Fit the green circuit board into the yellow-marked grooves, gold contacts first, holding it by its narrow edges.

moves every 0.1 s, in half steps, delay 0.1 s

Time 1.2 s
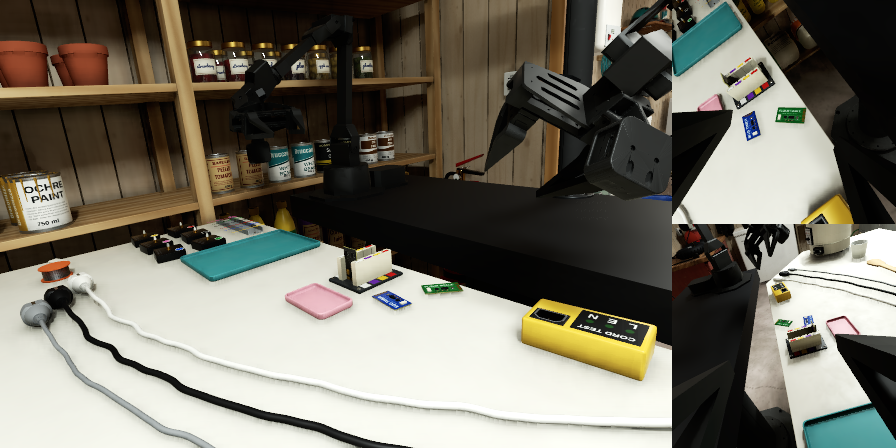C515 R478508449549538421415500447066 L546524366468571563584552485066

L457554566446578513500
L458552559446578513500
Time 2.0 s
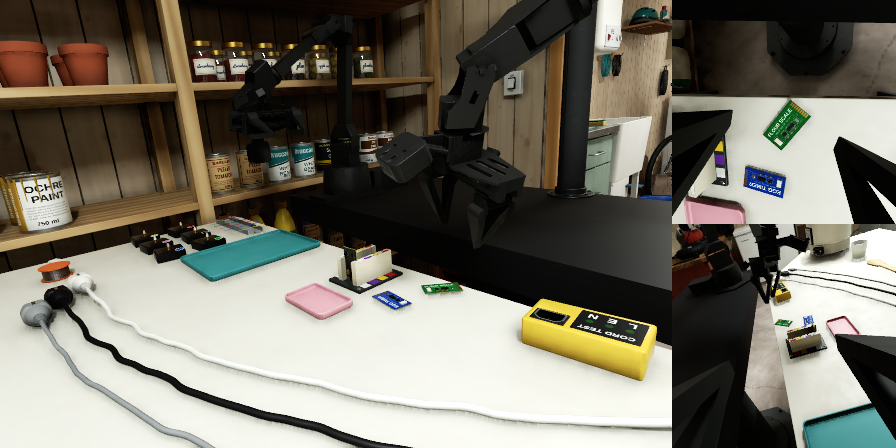C515 R478508449549538421415500447066 L537542380499597525532524409066

L481520510462554509500
L483518507471542509500
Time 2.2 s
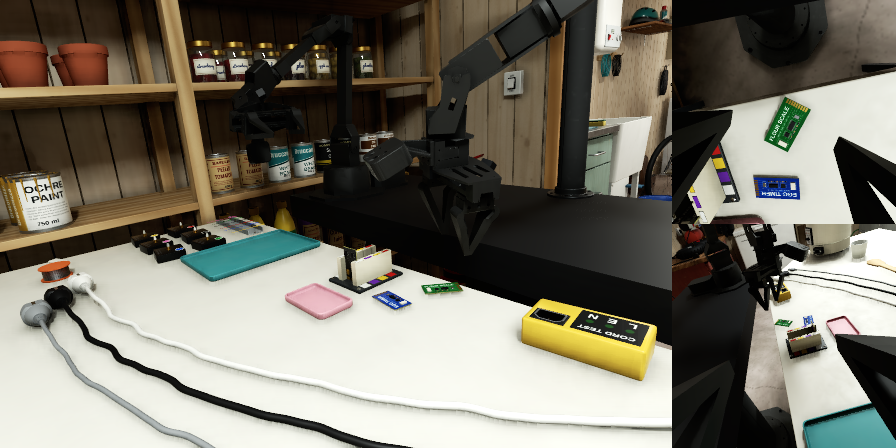C515 R478508449549538421415500447066 L536546381501599510511510401066

L485512505481528507500
L488502505489516506500
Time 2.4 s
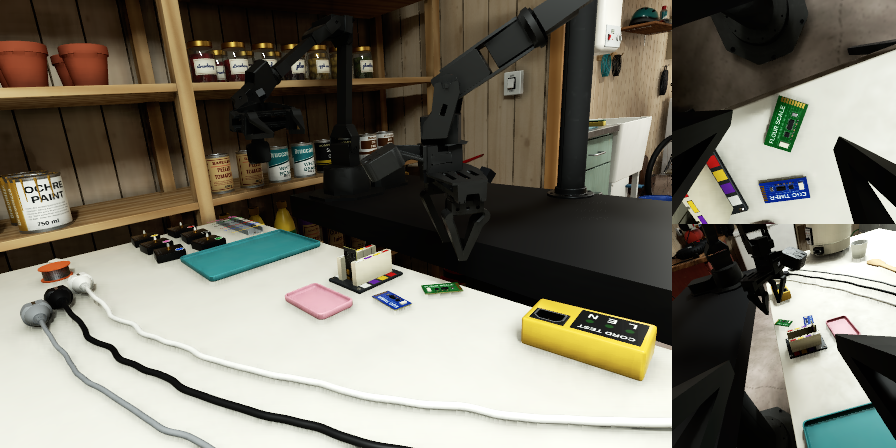C515 R478508449549538421415500447066 L536548382500600503501503400066

hold
L490490505
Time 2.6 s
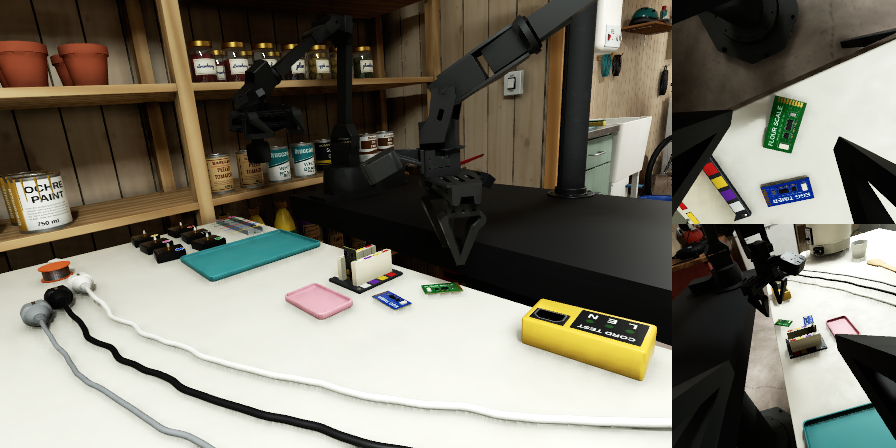C515 R478508449549538421415500447066 L536549381500600501499501400066

L490488505502502504471
L483498504
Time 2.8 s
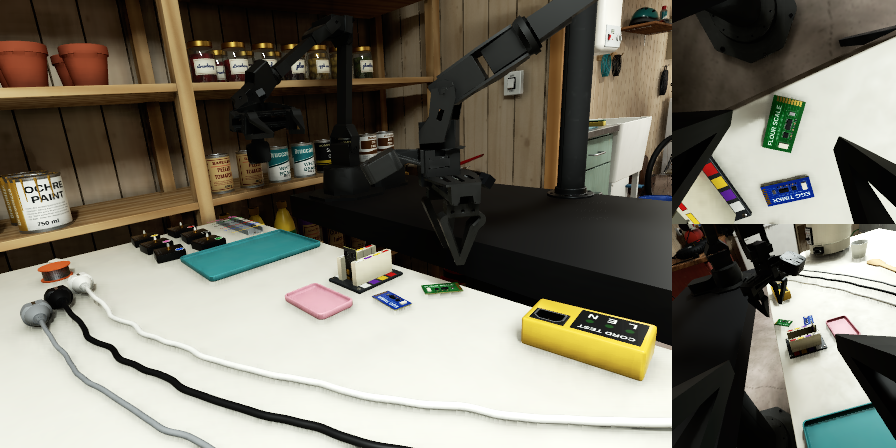C515 R478508449549538421415500447066 L536549381500600501498501400061

L469514502503500505500
L460526499503498505500
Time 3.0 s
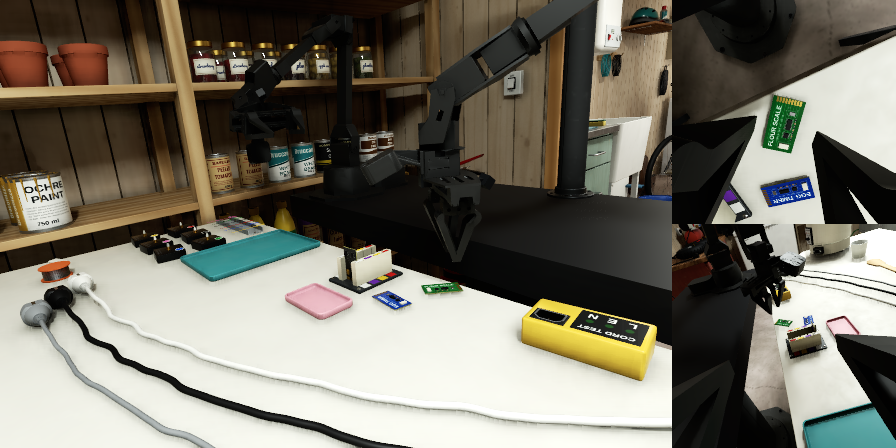C515 R478508449549538421415500447066 L535550381500600501498501400037

L462530498
L473532497502496504500
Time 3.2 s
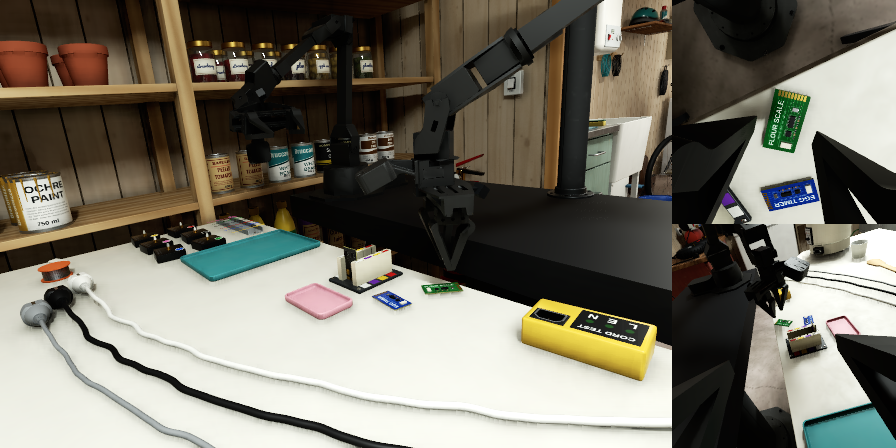C515 R478508449549538421415500447066 L532554381500600501499501400037

L490532499501498501500
L496526502
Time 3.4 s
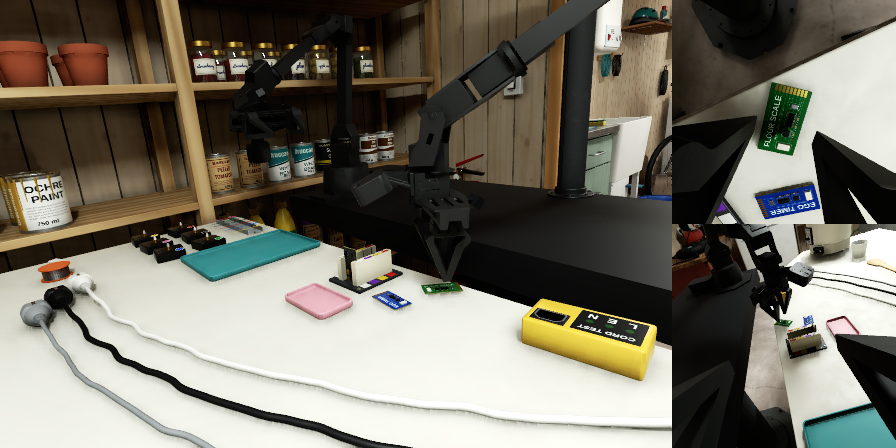C515 R478508449549538421415500447066 L532556381500600501499501400037

L500520500
L500514500
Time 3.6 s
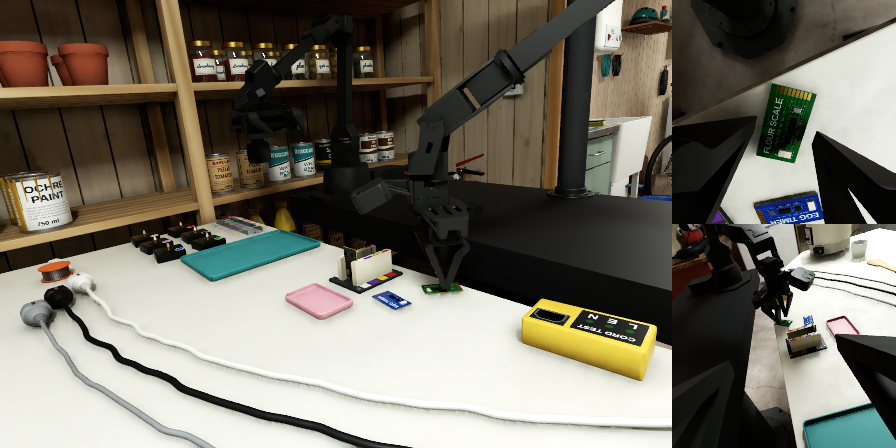C515 R478508449549538421415500447066 L532559381500600501499501400037

L497508503501498501500
hold
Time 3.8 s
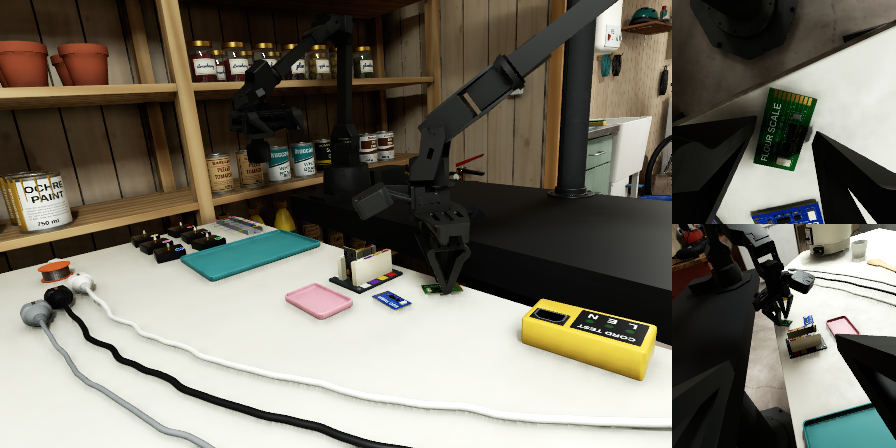C515 R478508449549538421415500447066 L532560381499600502499502400037

hold
L496496504
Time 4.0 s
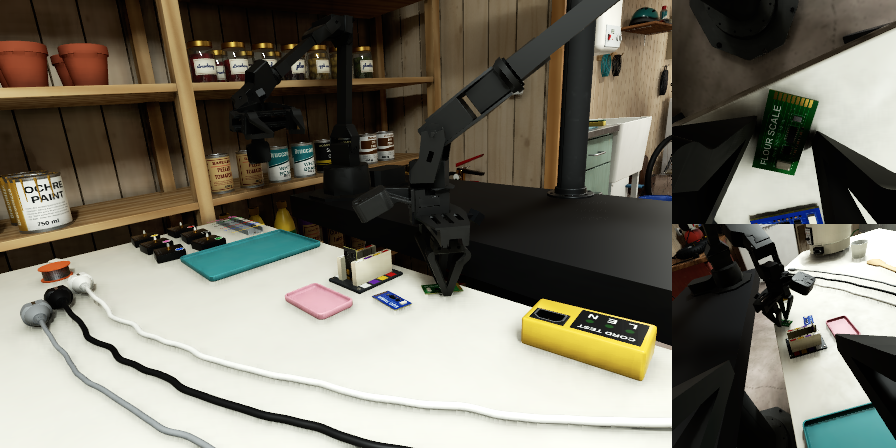C515 R478508449549538421415500447066 L532561381500600501499501400037

hold
L496496504501498501495
hold
L496496504501498501495
